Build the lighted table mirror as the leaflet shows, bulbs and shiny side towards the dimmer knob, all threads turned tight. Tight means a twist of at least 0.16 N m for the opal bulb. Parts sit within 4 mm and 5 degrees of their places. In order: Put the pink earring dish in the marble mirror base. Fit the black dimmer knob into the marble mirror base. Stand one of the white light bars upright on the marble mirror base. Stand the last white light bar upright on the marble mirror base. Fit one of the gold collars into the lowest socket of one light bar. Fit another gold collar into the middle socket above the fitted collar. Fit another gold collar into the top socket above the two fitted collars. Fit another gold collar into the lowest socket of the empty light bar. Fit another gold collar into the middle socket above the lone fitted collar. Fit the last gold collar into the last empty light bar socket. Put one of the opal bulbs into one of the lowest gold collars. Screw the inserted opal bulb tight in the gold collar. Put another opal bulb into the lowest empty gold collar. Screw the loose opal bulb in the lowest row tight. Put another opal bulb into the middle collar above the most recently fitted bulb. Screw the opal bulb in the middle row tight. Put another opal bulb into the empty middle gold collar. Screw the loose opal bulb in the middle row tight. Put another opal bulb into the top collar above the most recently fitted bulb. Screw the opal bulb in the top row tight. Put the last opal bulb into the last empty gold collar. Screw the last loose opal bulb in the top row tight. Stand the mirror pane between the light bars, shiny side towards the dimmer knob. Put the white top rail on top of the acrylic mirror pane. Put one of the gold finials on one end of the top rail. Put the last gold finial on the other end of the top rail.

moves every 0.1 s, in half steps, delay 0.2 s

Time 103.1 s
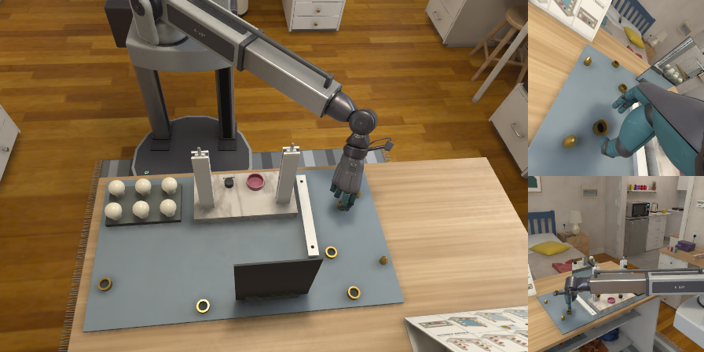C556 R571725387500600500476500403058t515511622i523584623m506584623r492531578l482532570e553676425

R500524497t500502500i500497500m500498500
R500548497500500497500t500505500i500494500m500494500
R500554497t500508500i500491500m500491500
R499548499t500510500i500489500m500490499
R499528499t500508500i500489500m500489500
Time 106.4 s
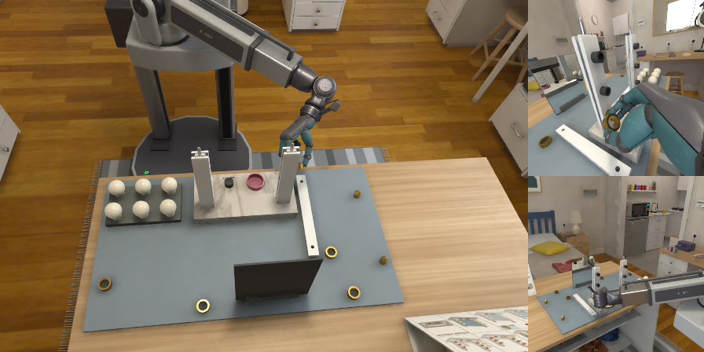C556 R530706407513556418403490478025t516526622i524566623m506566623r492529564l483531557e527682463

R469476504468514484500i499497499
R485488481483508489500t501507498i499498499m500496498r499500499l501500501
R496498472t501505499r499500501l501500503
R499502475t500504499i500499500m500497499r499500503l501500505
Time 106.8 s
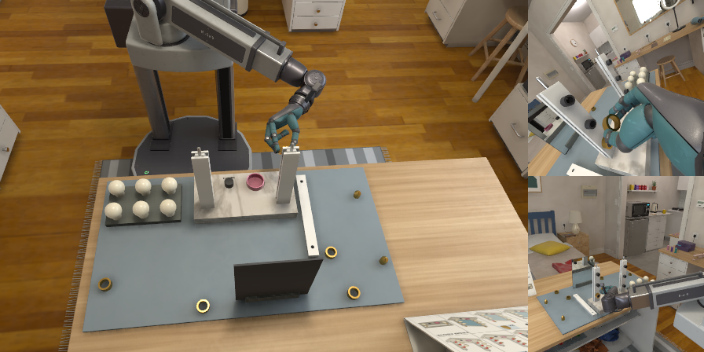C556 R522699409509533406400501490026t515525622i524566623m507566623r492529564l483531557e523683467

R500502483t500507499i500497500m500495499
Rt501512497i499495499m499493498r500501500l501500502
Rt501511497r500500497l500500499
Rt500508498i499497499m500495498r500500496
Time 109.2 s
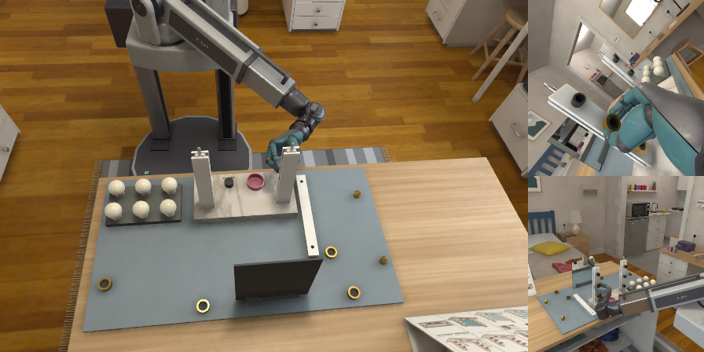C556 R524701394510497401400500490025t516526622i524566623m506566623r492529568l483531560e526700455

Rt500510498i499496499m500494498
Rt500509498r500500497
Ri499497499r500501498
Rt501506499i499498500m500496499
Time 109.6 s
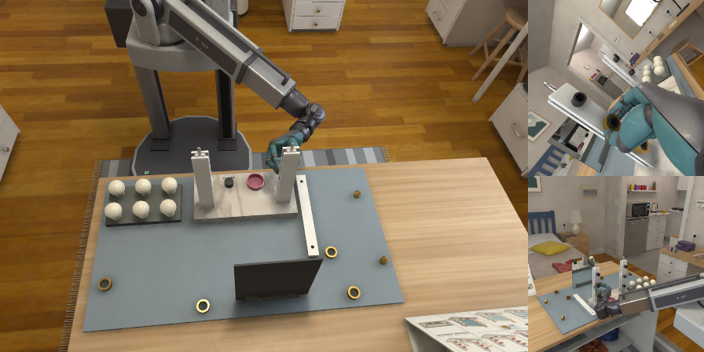C556 R524701394510498401400500490025t515525622i524565623m506566623r492529565l483531557e526700455

Rt500502500i500499500m500499500r499500500
Rt500499500i501500500m500501500r500500501l500500501
hold
Ri500501500m500501500
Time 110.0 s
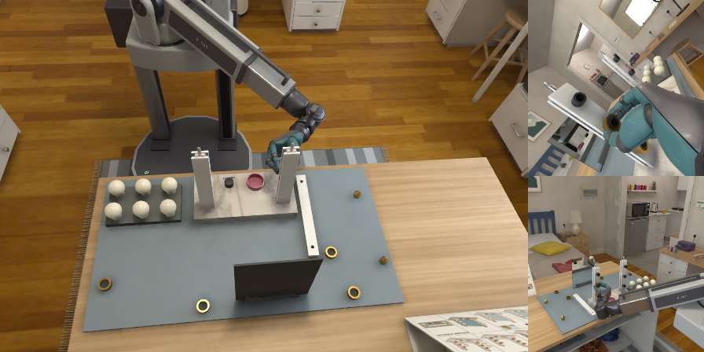C556 R524701394510498401400500490027t515524622i524566623m506567623r492529566l483531557e526700455

Rt500499500i499502500m500501500
Rt500497500i499504500m500503500
Rt500494500i500507500m500508500r499500503l500500502
Rt500494500i500508500m500509500r499500505l500499505
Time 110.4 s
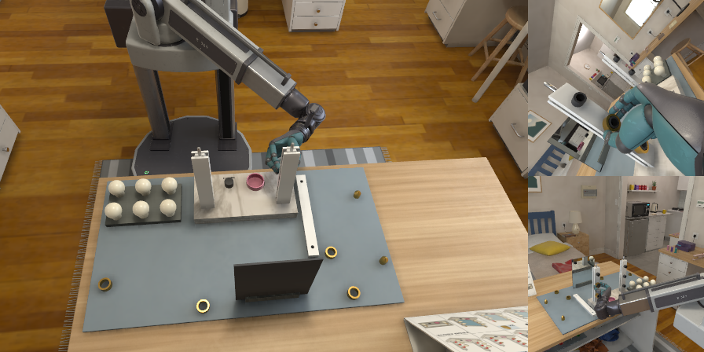C556 R524701394510498401400500490031t515523622i524568623m506569623r493529566l483531558e526700455

Rt500497500i500506500r499499506l500501508
Rr500500505l500501505
Rr500501503l500501503
Ri500501500r500501502l500501502
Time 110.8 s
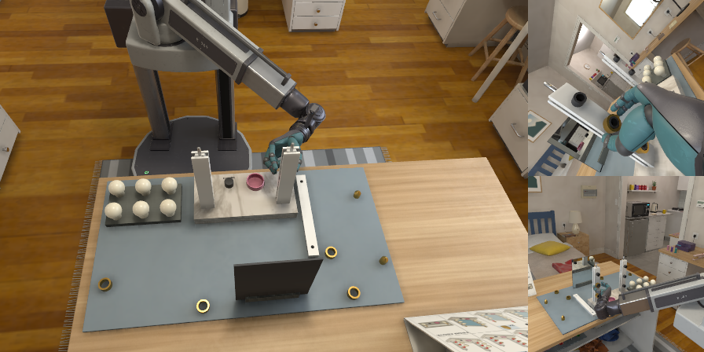C556 R524701394510498401400500490044t515518622i524576623m507577623r492529573l483531564e526700455

Rr500501502l500501502
Rr500501503l500501502
Rl500501502
Rr500501502l500501504
Rl500500504
Rl500500502
Rl500500501
hold
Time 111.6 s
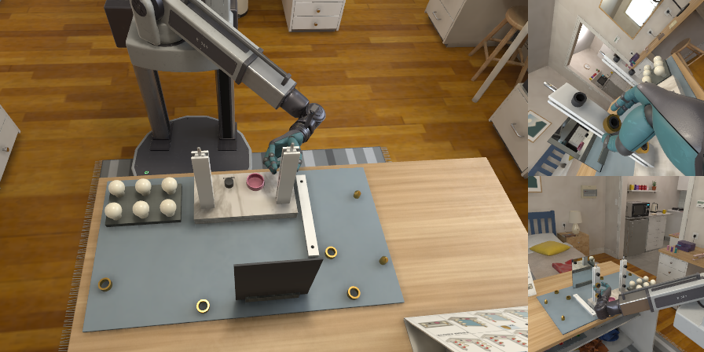C556 R524701394510498401400500490044t515518622i524577623m507578623r492531578l482532570e526700455

R499504501t500499500i500502500m500501500
R496504521t500495500i500505500m500504500
R493498540497498500500t500493500i500507500m500506500
R484476540483492503500
R477450527468484508500
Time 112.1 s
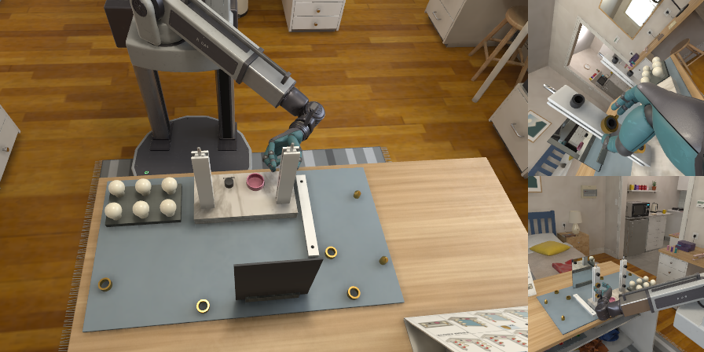C556 R523701399510497401401500490052t515514622i524581623m507581623r492531578l482532570e525700459

R476420508452474513500
R480398489442464517500
R488392478440458523500
R497394475443456528500
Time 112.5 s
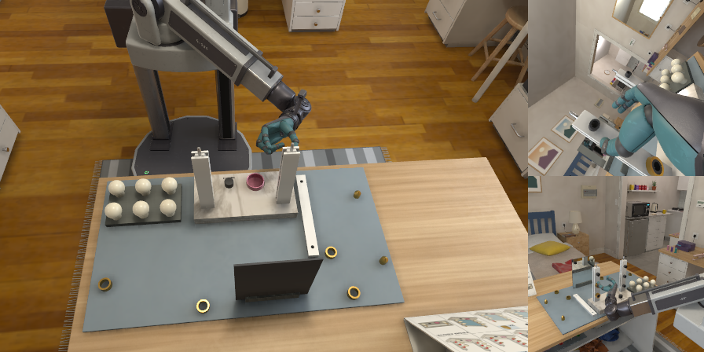C556 R520683402530468410405485474058t515511622i524584623m507584623r492531578l482532570e511700461

R501406467451458534500
R499416460460464536500
R497428453467470540500
R494436448473474546500
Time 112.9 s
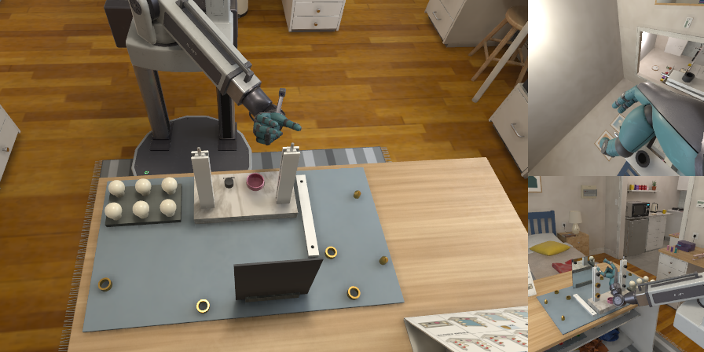C556 R521661396563451439423452459058t515511622i524584623m507584623r492531578l482532570e494695449

R493446446474480553500
R490454446476486560500
R486466451479492568500
R483476454481496573500
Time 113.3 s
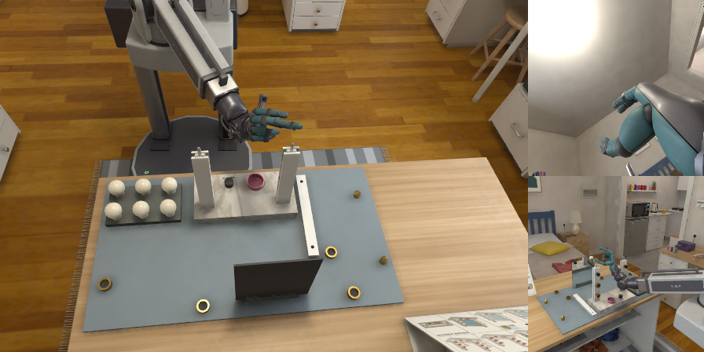C556 R521649386587471459455420461058t515511622i524584623m507584623r492531578l482532570e477684432

R476490453481502575500
R468506450482506577500
R453518445486510575500
R439528434492512572500
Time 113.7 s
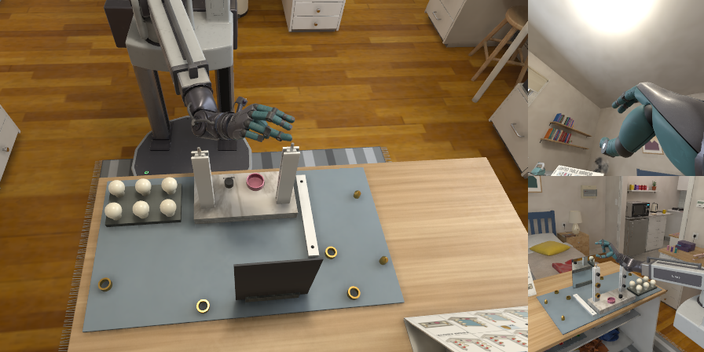C556 R517647377590516460505404474058t515511622i524584623m507584623r492531578l482532570e460668420

R430538425500508566500
R427548420507506559500
R429560418517502549500
R434568421525500540500
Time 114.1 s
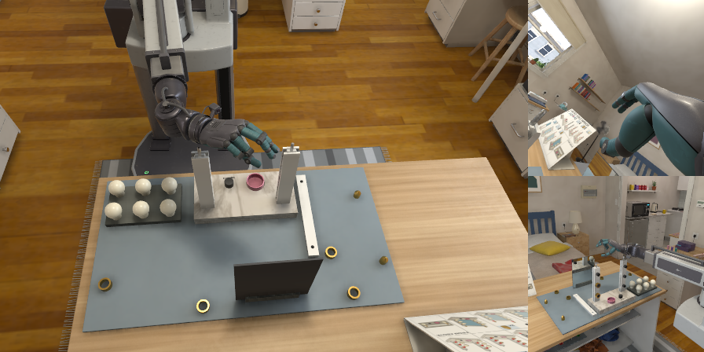C556 R502656362570555455549417474058t515511622i524584623m507584623r492531578l482532570e447656409

R440574424531498535500
R446576429532498533500
R452576432532500530500
R457576435529502528500
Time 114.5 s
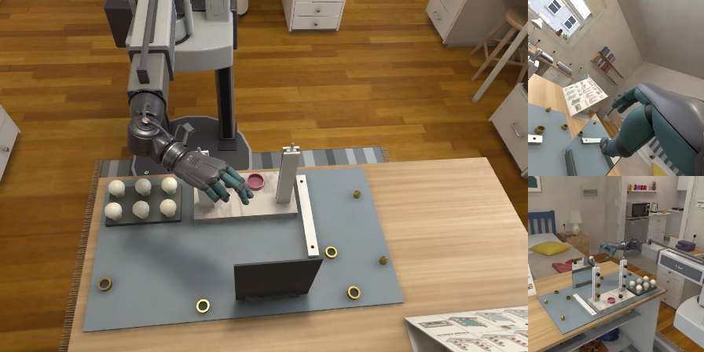C556 R489672346552580470569440460058t515511622i524584623m507584623r492531578l482532570e439654390

R461574433526502528500
R466572432522502529500
R471572429519504532500
R475574427516504532500
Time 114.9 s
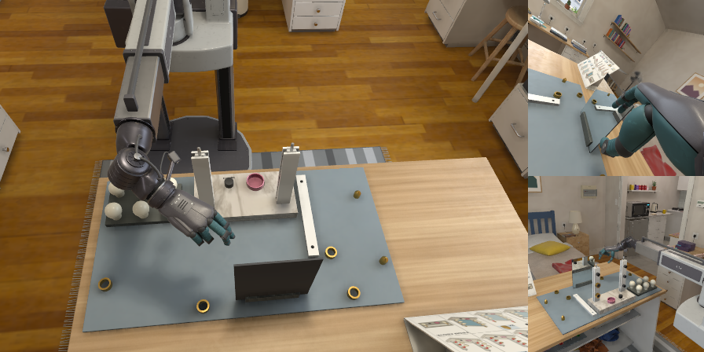C556 R480689333534593487579465450058t515511622i524584623m507584623r492531578l482532570e437657370

R478576427514504532500
R478580427511504529500
R484582435508504527500
R490584446503502523500
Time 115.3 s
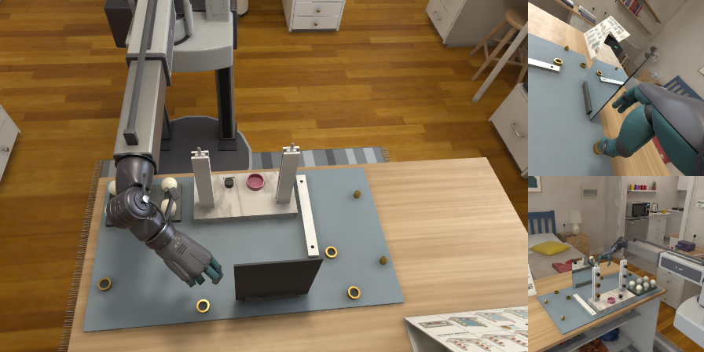C556 R474705317511599497583489445058t515511622i524584623m507584623r492531578l482532570e441663351

R495574468500500514500
R498558484
R498542496
R499530499
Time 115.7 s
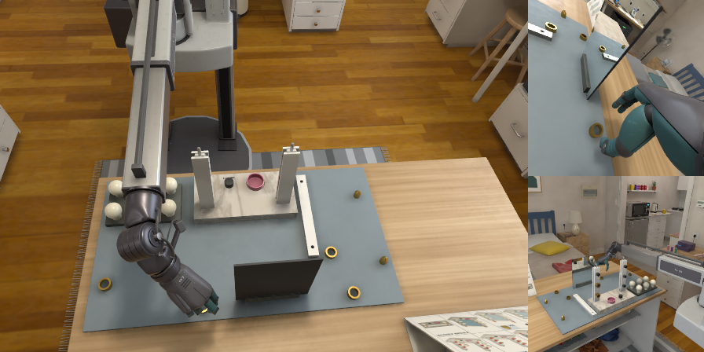C556 R472721310500600500583500444058t515511622i524584623m507584623r492531578l482532570e444674343

R499518499
hold
hold
R500518500t500503500i500498500m500498500
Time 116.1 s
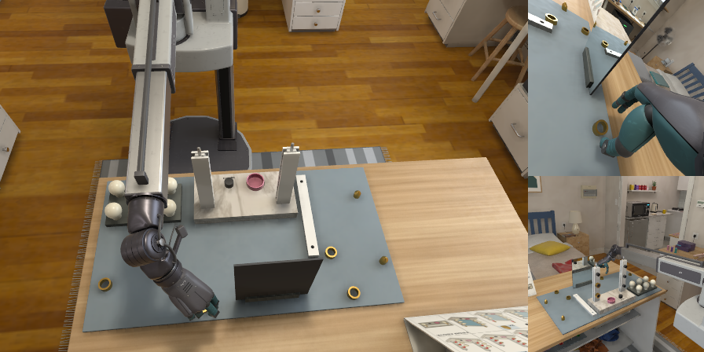C556 R472724310500600499583499444058t515511622i524584623m507584623r492531578l482532570e444677343

R500532500501502501500t500506500i500494500m500494500
R501542499t500509500i500491500m500491500
R500544497t500510500i500489500m500490500
R499540499i500489500m500489500
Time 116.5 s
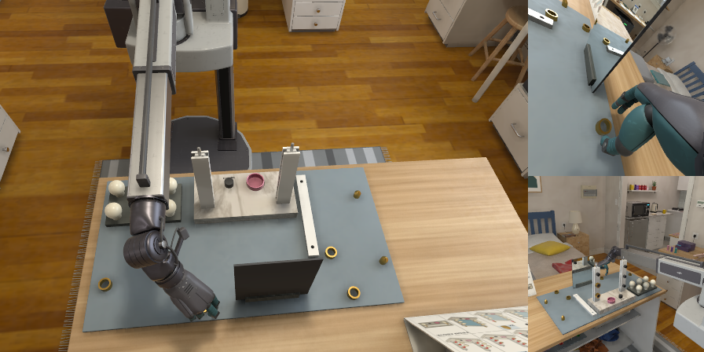C556 R473730310499600500582500443047t515516622i524579623m507578623r492531578l482532570e445681344

R499530499t500505500i500495500m500494500
R499518499t500504500i500495500m500495500
hold
Rt500501499i500499500m500498499
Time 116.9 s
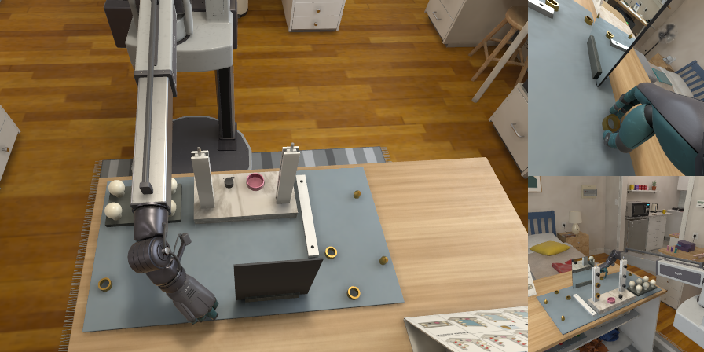C556 R473736310499600500582500443030t515524622i524569623m507569623r492531578l482532570e445687344

Rt501508497i499497499m500495498r500500498l500500499
Rt501515495i499493498m499492497r500499496l501499496
Rt501515496
Ri499493499m500492497r500499496l502499496
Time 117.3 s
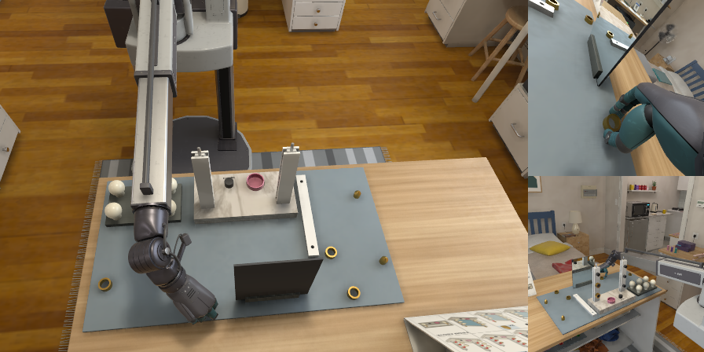C556 R473736310499600500582500443026t516526621i524567623m506567623r492531577l482532569e445687344

Rm500492497r500499496l502500496
Rr500499496l501500496
Rt500513496r500499496l501499496
Rt500512497i499494499r500499496l500499496
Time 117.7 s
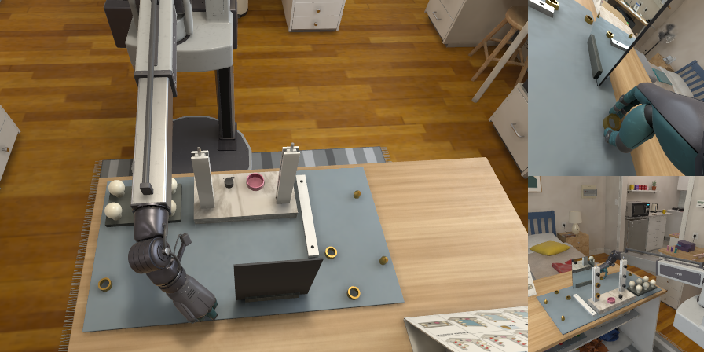C556 R473736310499600500582500443025t516527621i524566623m506566623r492529572l484531563e445687344

Rt500511497i499495499m500493498r500499496
R499500499t500510497r500499496l500500498
R499482499i500496499m500494498r500499496l500501498
R499458499t500509498
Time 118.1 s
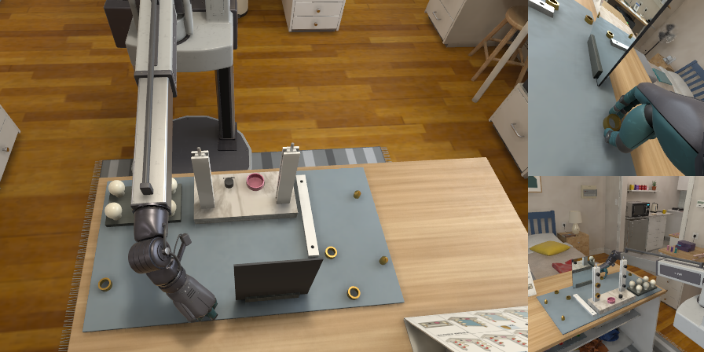C556 R473736310499600500582500443025t515526622i523566623m506566623r492528568l483530559e445686344

R502428504498500496500m500495498r500500497
R505404513498502490500
R509396528494502483500t500510497m500494498
R517396541491502475500t500513496i499495499m500493498r500501498
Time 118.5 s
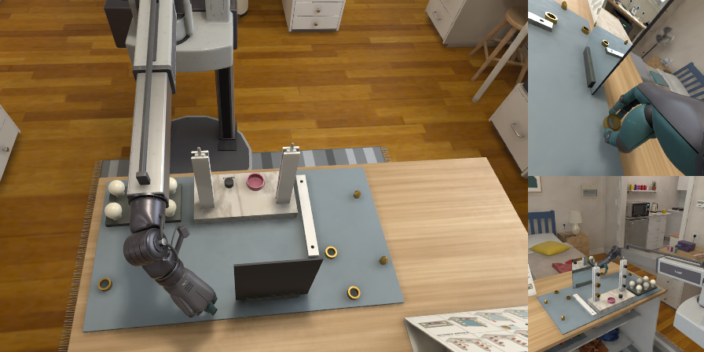C556 R473720311503600498582497443025t515526622i524566623m506566623r492528565l483531557e444674346

R524400550488504469500t500515496i499494499m500492498
R527406553485504466500t501516495i498493498m500491497
R530412556482502467500
R531414554479502467500t501513496
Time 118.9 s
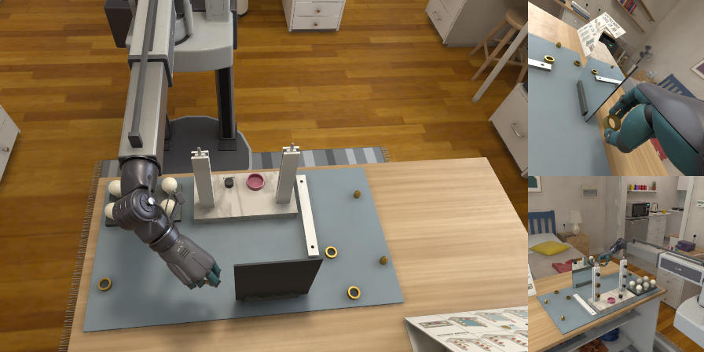C556 R479698322523597489578475442025t515527621i524566623m506567623r492528564l483531557e441661361

R533418556477504467500i499494499
R534422554475504468500t501516495i499493498
R537424554474506470500t501518494i499492498m500490496
R538424556471508470500t501517494
